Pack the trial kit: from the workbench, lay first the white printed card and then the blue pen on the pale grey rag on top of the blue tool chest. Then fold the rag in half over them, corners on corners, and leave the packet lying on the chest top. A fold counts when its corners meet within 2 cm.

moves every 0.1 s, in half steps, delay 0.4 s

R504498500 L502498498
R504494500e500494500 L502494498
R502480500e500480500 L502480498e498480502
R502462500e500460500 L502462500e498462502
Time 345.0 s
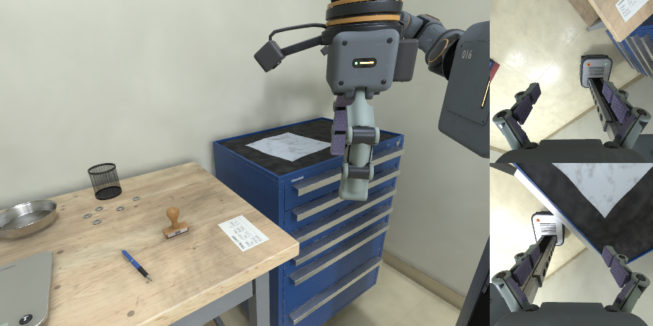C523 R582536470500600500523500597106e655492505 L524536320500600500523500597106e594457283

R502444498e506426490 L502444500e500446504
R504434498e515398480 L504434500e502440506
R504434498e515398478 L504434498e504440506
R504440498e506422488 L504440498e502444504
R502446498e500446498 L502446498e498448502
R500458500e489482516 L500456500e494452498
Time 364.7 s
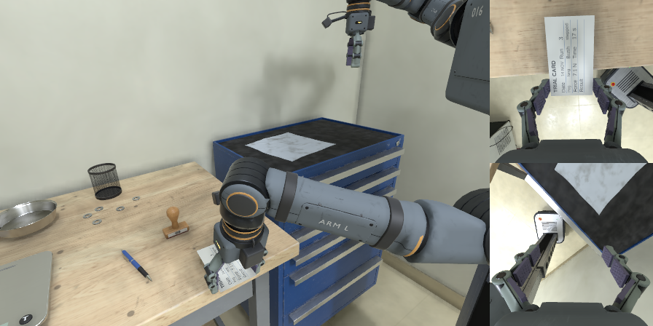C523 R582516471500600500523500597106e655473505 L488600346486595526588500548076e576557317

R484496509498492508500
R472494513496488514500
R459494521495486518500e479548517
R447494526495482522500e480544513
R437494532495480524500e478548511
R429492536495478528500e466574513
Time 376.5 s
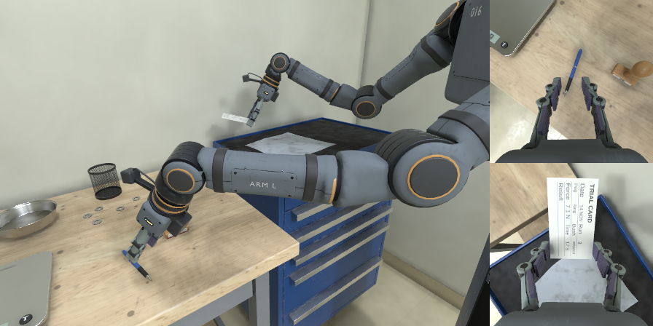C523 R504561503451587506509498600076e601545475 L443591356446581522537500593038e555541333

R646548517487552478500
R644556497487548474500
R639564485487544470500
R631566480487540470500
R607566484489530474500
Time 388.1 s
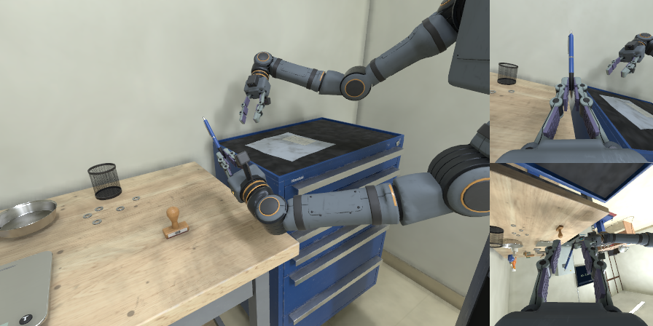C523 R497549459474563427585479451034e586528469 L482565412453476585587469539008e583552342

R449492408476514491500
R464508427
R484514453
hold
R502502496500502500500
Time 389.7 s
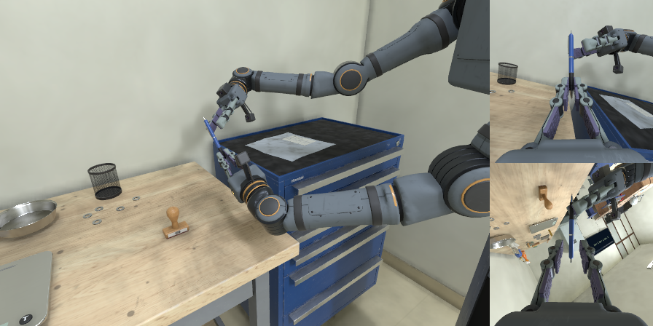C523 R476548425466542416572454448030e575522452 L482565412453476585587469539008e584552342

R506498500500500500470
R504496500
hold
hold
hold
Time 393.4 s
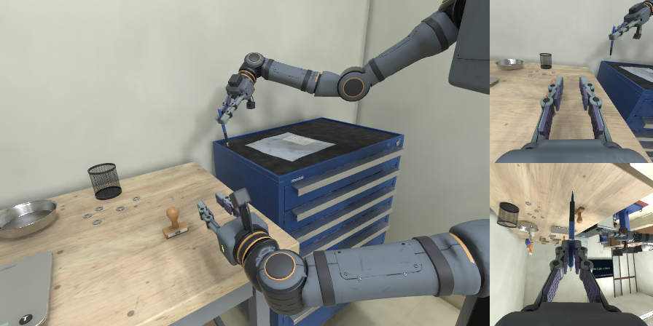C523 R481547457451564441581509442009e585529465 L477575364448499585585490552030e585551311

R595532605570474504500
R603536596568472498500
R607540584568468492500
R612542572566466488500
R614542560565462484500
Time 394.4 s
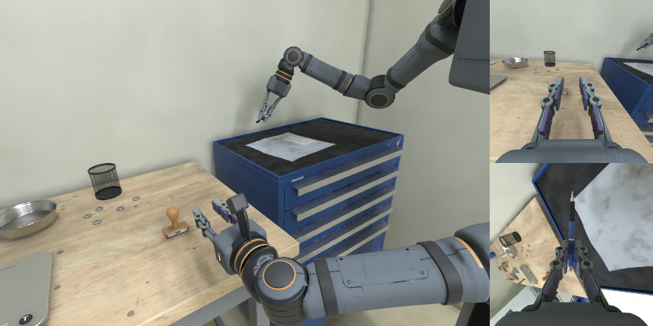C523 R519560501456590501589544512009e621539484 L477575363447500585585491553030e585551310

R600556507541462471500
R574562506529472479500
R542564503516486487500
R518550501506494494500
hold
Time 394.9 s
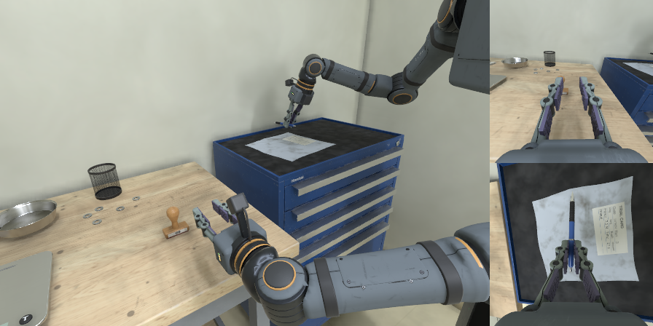C523 R544570505470592525584512553009e641536489 L477575363447500585585491553030e585551310

L500498498
hold
hold
R502508500
R500520502
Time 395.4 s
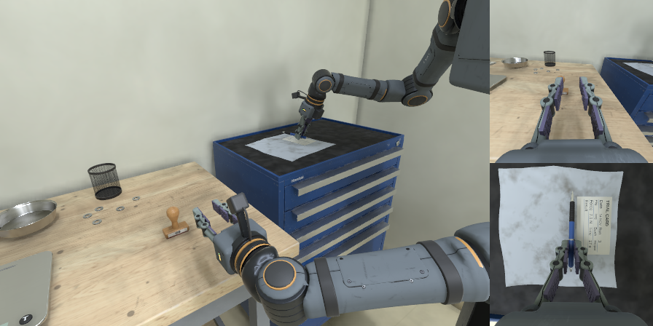C523 R551581506475591532579500562009e646539485 L477575363447500585584491553030e585551310

R500528502
R500526502500500502513
R502518500
hold
hold
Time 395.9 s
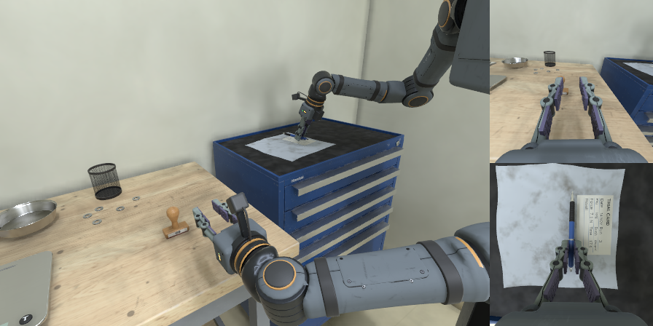C523 R551582506475591532579500562009e646540484 L477575362447500585584491553030e585551310

hold
hold
hold
hold
hold
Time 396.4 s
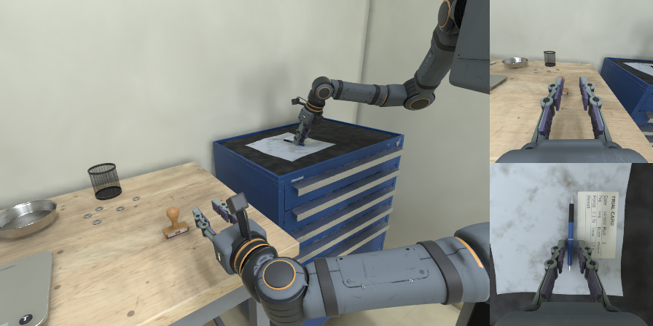C523 R550586506474591532579501562022e646542483 L477575362447500585584491553030e585551310

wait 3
R502498500
hold
hold
R500476496502498500500
R496458486502492502504
R485450457504472504500
R476460425504450508508
R467470401506434510500
R462476389506426512505
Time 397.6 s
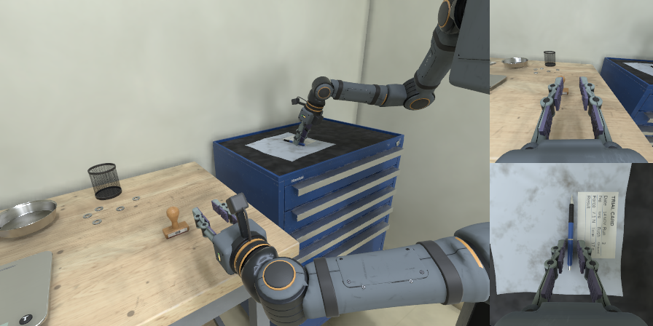C523 R550585506474591532578501562022e646541484 L476575362447500585584491553030e585551310

R462478385506424512500
R462482387506424514503
R466494395506430512500
R469512409506440512500
R480532439504460508500
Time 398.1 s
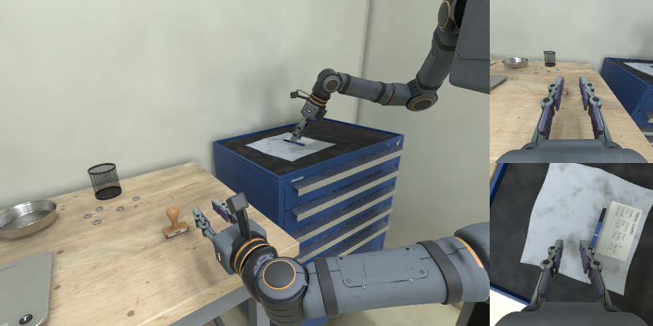C523 R544577489457588522548501588033e647545478 L477575362447500585584491553030e585551310

R491544470500480504500
R500536492
R502520500498498500500
hold
R502500500
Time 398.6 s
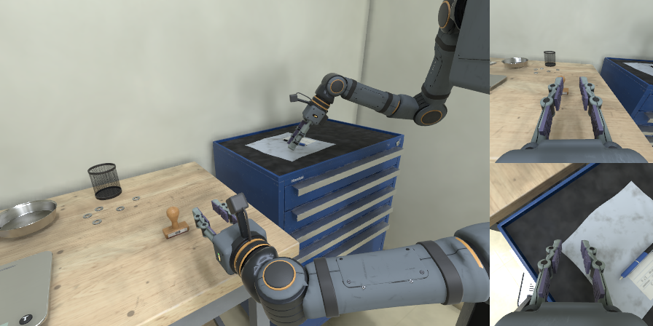C523 R537578470445584504507499600036e646552465 L476575362447500585584491553030e585551310

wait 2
R504502498
R504508498
R506512498
R504512498
R504512500
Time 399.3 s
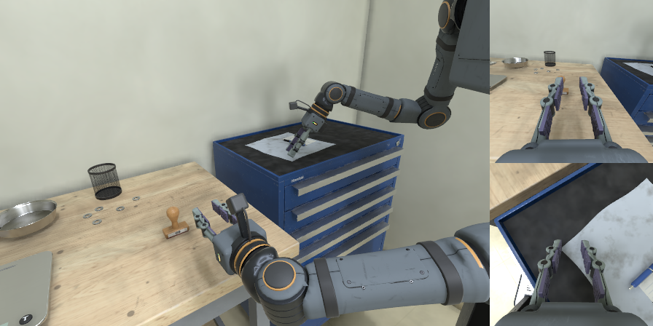C523 R536583469445584502503500600036e647553463 L476575362447500585584491553030e585551310

R502512500
R502512500
R502512500
R502512500
R502498500
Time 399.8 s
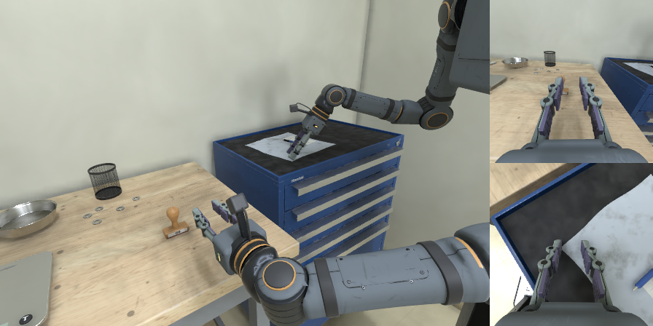C523 R537585469445584502503500600036e648554461 L476575362447500585584491553030e585551310

hold
hold
hold
hold
hold
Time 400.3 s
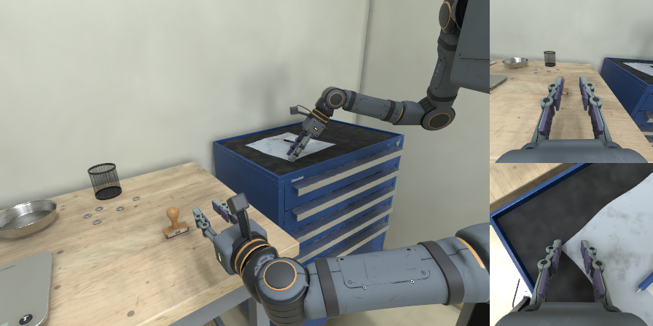C523 R537587469445583502503500600036e648554461 L477575362447500585584491553030e584551310

R504498500500500500492
R502500504
R502502512500500500490
R501502516500500500490
R504502514500500500490
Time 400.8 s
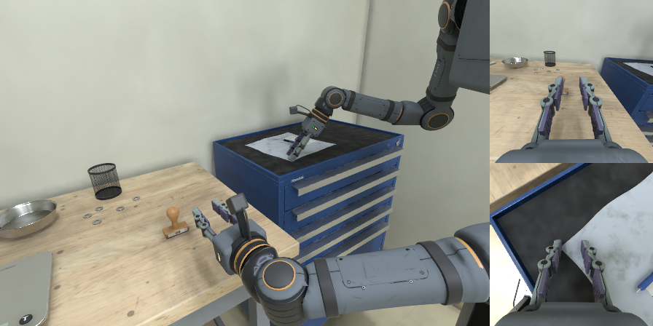C523 R537587469445584502503500600036e648554461 L477575362447500585584491553030e585551310

R504504512
R504502512500500500491
R504504512
R502504510500500500495
R502502508500500500495
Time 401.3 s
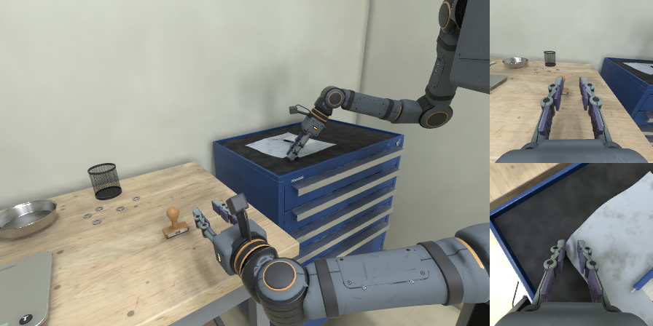C523 R537587471445584502503500600016e648552464 L477575362447500585584491553030e585551310

R502502506
hold
R502504504
hold
R504504502
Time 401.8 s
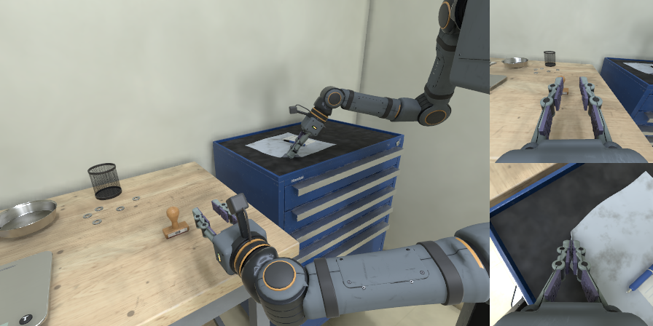C523 R537587473445583502503500600003e649551466 L477575362447500585584491553030e585551310

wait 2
R508484506500504498500
R518462513500512498500
R533436525502530500500
R551426536502548502500
R561432544502564502500
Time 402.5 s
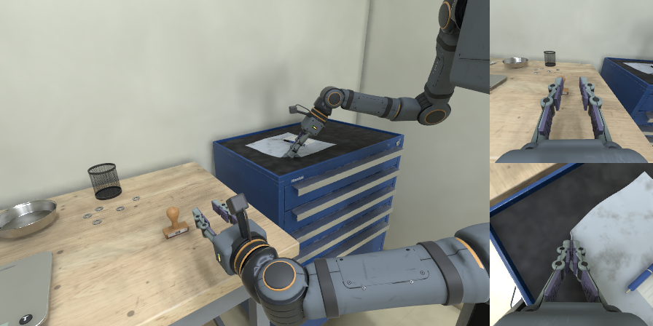C523 R537587474445583502504500600003e649551467 L476575362447500585584491553030e584551310

R564444546502572502500
R562458548502578502500
R562468548502580502500
R560478546502582500500
R560490546502582500500
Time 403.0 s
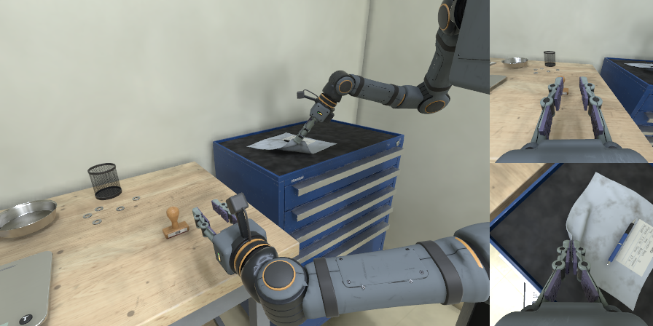C523 R547573481448583521537499593003e655542479 L477575362447500585585491553030e585551310

R560504546502582500500
R560514546504582502500
R561526544504582502500
R561534544504580500500
R559540542502576500500
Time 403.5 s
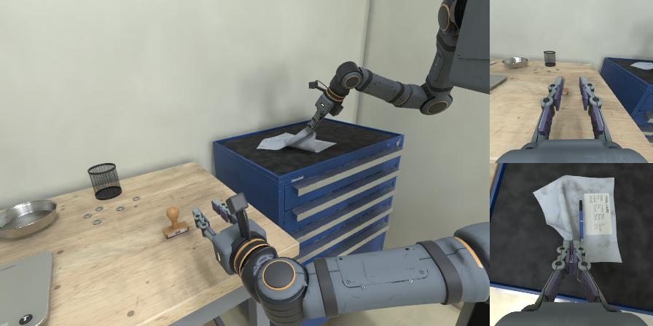C523 R559569491469582547583500556003e655546474 L476575362447500585584491553030e584551310

R555542542502570500500
R549544536502558500500
R539540529502542500500
R525526517502524500500
hold
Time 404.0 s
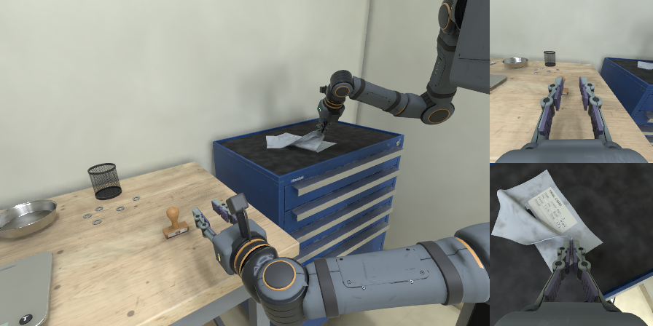C523 R571577500499581558600500502003e651551467 L476575362447500585584491553030e585551310

hold
hold
hold
hold
R508504504502492498500
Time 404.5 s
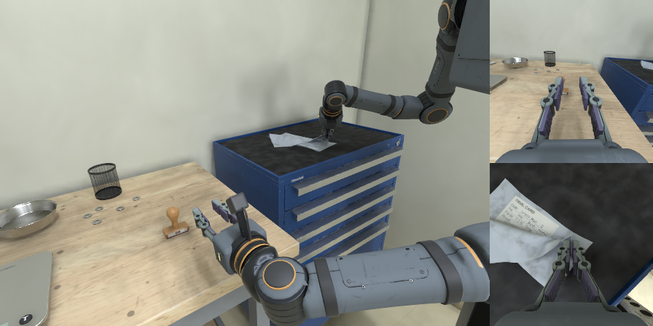C523 R576582504510581558598500482003e651550467 L477575362447500585584491553030e585551310

R516510509504484496500
R520514513506478494500
R520514513506478494519
R514508508506484494500
hold
hold
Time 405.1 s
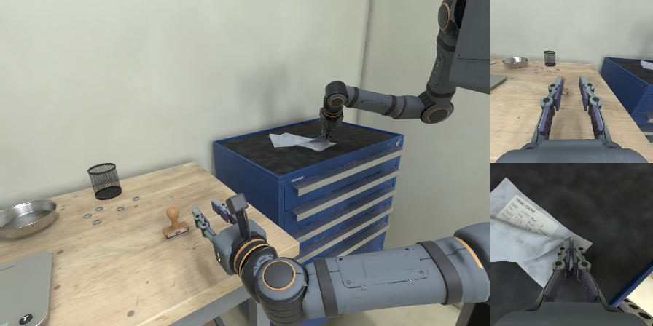C523 R578584505508580560599499488003e655549469 L476575362447500585584491553030e585551310

hold
hold
hold
hold
R504500498
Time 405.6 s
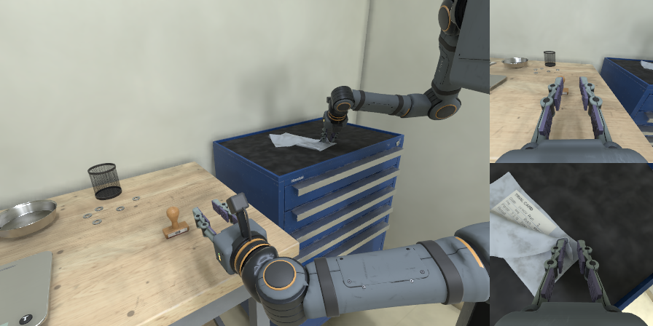C523 R580585506505577563600496497022e658548469 L477575362447500585584491553030e584551310

R516500497508500500500
R530502495516498499500
R542502493524496497500
R548502494526496497500
R550500494528496497500
R552498494528498497504
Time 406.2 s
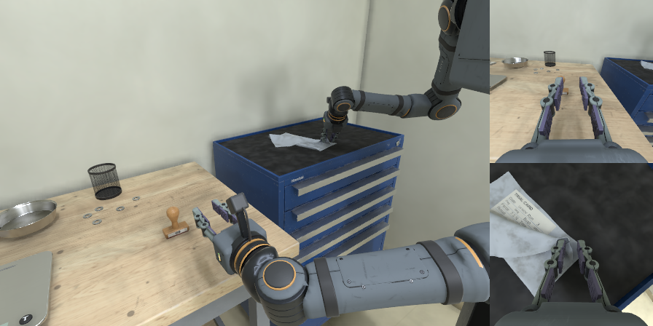C523 R581585506505576565600496496022e660548467 L476575362447500585584491553030e585551310

R552484494526498497500
R552470494524498497508
R542454495
R532452497508500498500
R518462501
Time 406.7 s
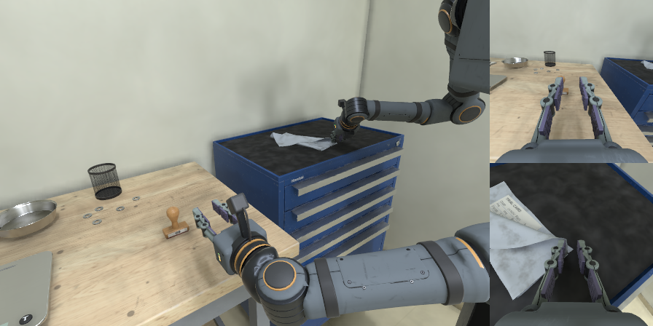C523 R591586504505562578600494498022e670549454 L477575362447500585584491553030e584551310

hold
hold
hold
R502498498
hold
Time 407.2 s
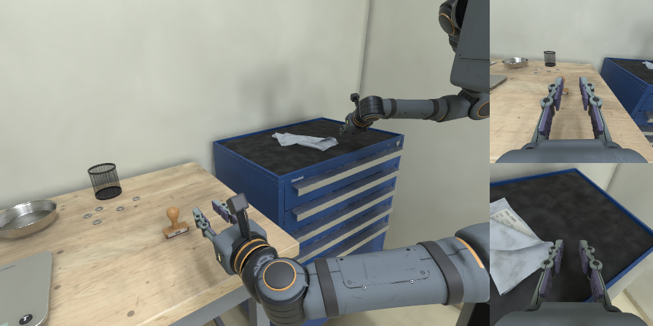C523 R598577503505555583600493499030e676544456 L477575362447500585584491553030e584551310

R498498500500498500500
R478496503492490498500
R452494506484480493500
R414492511472468489500
R388492512462458485500
